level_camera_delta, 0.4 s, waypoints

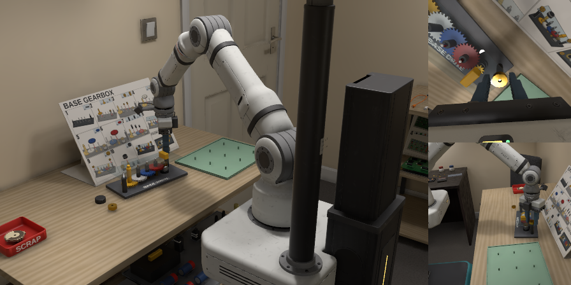R -171 665 1599, 1 100 0, -12 0 99, 35. Base. Camera 1511, 0 37 93, 100 0 0

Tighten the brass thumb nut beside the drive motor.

R500500500499420500465 B500500500
